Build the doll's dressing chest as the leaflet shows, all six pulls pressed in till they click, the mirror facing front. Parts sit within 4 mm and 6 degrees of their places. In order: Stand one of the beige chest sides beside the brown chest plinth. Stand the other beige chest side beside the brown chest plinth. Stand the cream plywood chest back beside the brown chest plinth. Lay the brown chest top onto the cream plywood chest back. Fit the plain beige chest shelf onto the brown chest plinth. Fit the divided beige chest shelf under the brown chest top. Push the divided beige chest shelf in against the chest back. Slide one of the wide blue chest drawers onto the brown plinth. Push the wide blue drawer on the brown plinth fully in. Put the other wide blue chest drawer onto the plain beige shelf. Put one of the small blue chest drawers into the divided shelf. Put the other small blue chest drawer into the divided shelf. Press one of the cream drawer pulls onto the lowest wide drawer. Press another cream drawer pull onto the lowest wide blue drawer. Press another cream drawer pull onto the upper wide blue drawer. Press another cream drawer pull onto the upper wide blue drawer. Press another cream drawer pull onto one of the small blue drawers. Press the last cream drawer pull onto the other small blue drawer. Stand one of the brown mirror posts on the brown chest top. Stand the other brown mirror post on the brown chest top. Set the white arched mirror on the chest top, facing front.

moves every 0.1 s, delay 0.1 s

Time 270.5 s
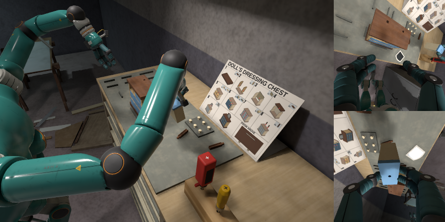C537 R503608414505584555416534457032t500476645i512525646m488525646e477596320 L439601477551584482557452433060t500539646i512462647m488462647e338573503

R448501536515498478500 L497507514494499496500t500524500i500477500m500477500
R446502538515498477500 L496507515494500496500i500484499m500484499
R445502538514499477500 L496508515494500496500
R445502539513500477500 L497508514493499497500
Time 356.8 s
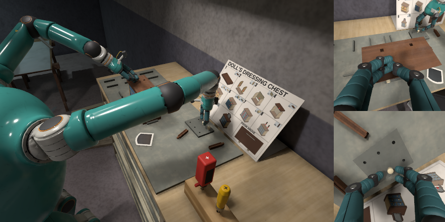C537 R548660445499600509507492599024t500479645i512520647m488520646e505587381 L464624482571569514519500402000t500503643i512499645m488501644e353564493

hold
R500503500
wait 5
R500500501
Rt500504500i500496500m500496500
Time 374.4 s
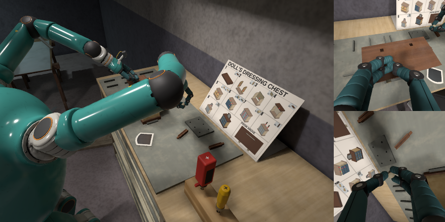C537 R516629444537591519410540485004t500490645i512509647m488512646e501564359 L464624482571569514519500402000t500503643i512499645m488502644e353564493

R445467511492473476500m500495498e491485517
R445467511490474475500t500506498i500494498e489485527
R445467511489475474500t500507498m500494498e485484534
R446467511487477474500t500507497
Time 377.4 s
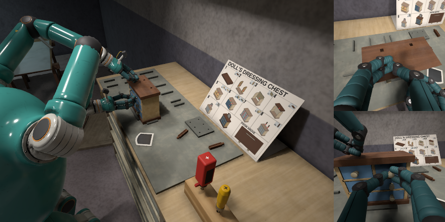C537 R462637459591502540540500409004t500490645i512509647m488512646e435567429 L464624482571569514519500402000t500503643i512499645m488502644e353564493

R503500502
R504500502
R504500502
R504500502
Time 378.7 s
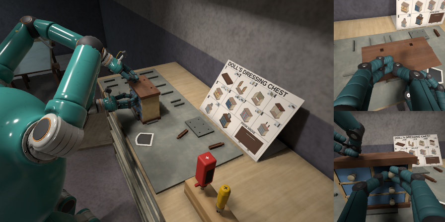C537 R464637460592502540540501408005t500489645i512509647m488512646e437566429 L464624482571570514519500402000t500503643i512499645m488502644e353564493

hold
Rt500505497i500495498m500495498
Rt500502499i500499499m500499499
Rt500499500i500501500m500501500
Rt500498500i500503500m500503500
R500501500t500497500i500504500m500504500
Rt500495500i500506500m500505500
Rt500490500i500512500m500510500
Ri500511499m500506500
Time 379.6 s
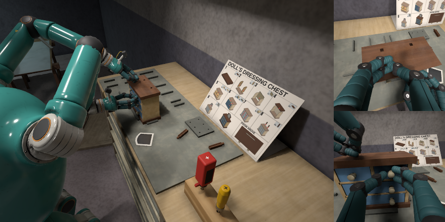C537 R464637460592502540540501408016t500484645i512516647m488518646e436567429 L464624482571570514519500402000t500503643i512499645m488502644e353564493

Ri500506500m500503500
Ri500501500
R499500500 L501499501
R494500497 L501495501
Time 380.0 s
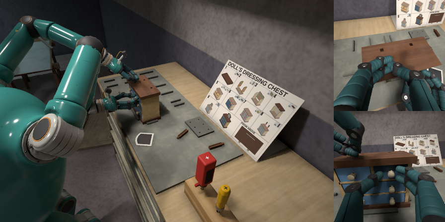C537 R464637460592502540540500408027t500478645i512522646m488521646e436567429 L464624482570570514519500402000t500503643i512499645m488502644e353564493

R488498494501500501500 L500489500
R485489492504499507500 L499480500
R486479492507498515500 L496475501500501500500
R494469495511498524500 L489476503502502502500
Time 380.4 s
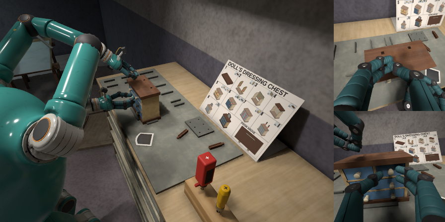C537 R459633457590510542541510410026t500478645i512521646m488521646e438560426 L463617483571570513518500402000t500503643i512499645m488501644e351562492

R503464497514498530500 L480478507504503505500
R513464497515500532500 L470479510505505507500
R522468496514502533500 L462479512506507509500e468491499
R529472495512504534500 L457479514507508510500e465491497
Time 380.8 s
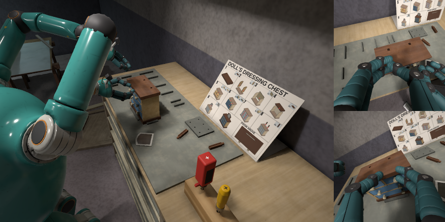C537 R463619456578540548528546416026t500478645i512521646m488521646e462542402 L451608487565575514511509401000t500503643i512499645m488501644e340558492

R533475494511506534500 L455479514508509510500
R535478493510507533500e567522425 L454482514507509511500
R535477493509508532500e561538432 L454484515507508511500
R537478493507510532500e548543442 L454488516507508511500
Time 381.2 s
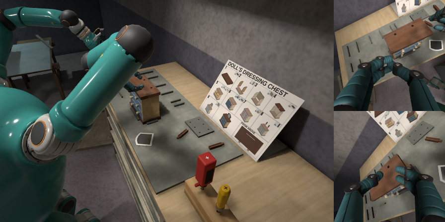C537 R476609453556566549492564423026t500478645i512521646m488521646e490549370 L431600493555582515496520402000t500503643i512499645m488501644e325557491

R538477493505512533500e534540454 L453490516506509510500
R538477493503514533500e522533466 L452493516506509510500e471512501
R537478493501515533500 L454495515505508510500e474513500
R535480494500514531500 L460498514504507509500e478508497
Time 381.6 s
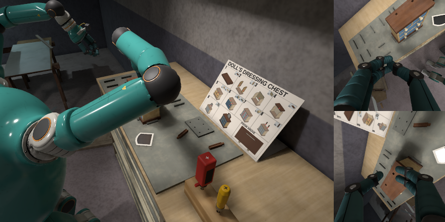C537 R491600450527585545448552432026t500478645i512521646m488521646e500563354 L411597499545588516480527406000t500503643i512499645m488501644e312561490

R532481494500513528500 L468497511504506507500
R525486495500510522500 L477498507503504506500
R516491497500507514500 L486499505502503504500
R508496499500504507500 L493499503
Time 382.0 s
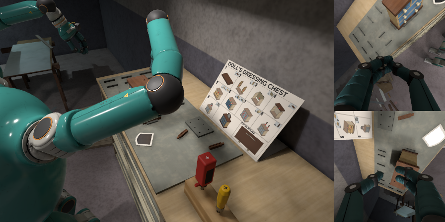C537 R501594448504590543425531442026t500478645i512521646m488521646e501565352 L400596503539591517471529409000t500503643i512499645m488501644e306562489

L497500501500500501500
L500500500
R500500500
hold
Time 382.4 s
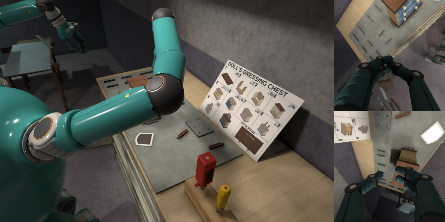C537 R502593448503590543423529443026t500478645i512521646m488521646e501565352 L400596503538591517471529409000t500503643i512499645m488501644e306562489

hold
B501500496
B503499486
B506498471
B510497456
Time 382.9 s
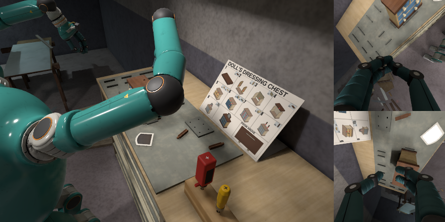C537 R504593445504590543422530445026t500478645i512521646m488521646e501565348 L404596503539591516469529410000t500503643i512499645m488501644e312562492

B513496443
B515495435
B516494430
B516494427
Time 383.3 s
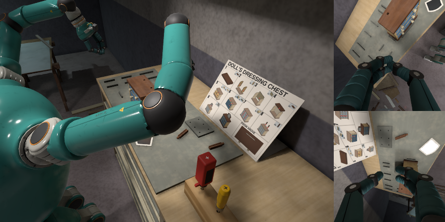C537 R520593423512590541414530459026t500478645i512521646m488521646e500565327 L431596498541591509453529416000t500503643i512499645m488501644e340562504

B515494429
B514495435
B512496444
B510497456
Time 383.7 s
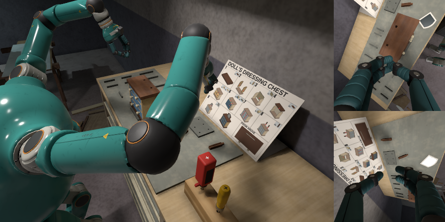C537 R533593395520590538407530478026t500478645i512521646m488521646e494565306 L461596486541591501437529428000t500503643i512499645m488501644e372562511

B507498469
B503499485
hold
hold
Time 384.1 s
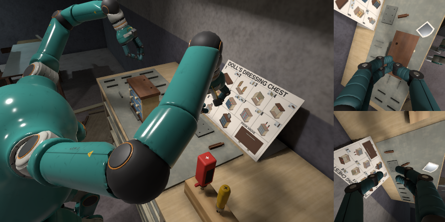C537 R536593384522590537406529485026t500478645i512521646m488521646e491565300 L472596480541591497432529433000t500503643i512499645m488501644e382562512

hold
hold
hold
hold
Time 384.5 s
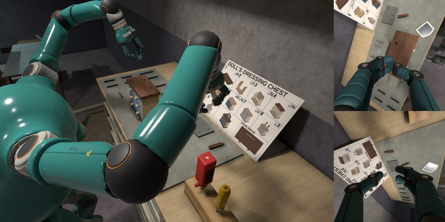C537 R536593384522590536406530485026t500478645i512521646m488521646e491565300 L471596481542591497432529433000t500503643i512499645m488501644e381562512

hold
R502506503500504502500
R504514506500509504500t500504499i500497499m500498500
R507526511499516507500t500501500i500499500m500499500
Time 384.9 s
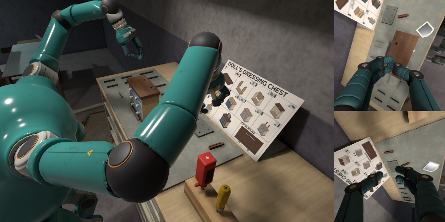C537 R537596385522591535404527491025t500478645i512521646m488521646e492565301 L471596481542591497432529433000t500503643i512499645m488501644e381562512

R510536515499523509500t500502500i500498500m500499500
R513545519499529511500t500499501i500501501m500501501
R514550521499533512500i500500501m500500501e515504532
R514552522498535512500e515505537
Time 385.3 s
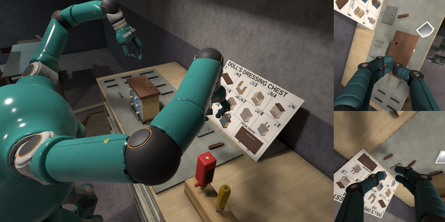C537 R542614393519595525405511530025t500479646i512520647m488521647e498567312 L471596481542591497432529433000t500503643i512499645m488501644e381562512

R515552522498535511500m500499500e515508540
R515553522498535510500e515513543
R515552522497535509500e513517545
R513549521497534507500e511520545
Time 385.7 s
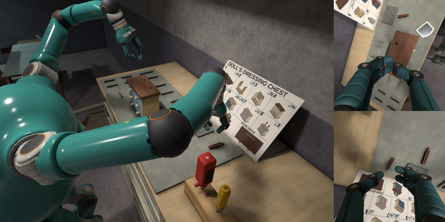C537 R548637402512599512432500573024t500479646i512520647m488520647e504572331 L471596481541591497432529433000t500503643i512499645m488501644e381562512

R512544519497530506500e508522542
R509538514498523505500e506522533
R506532509499515503500e504518523
R503525504499508501500
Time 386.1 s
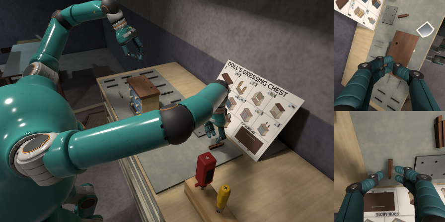C537 R552654409507600505462499592024t500479646i512520647m488520647e507581345 L471596481542591497432529433000t500503643i512499645m488501644e382562512

R501518501
R500509500
hold
hold
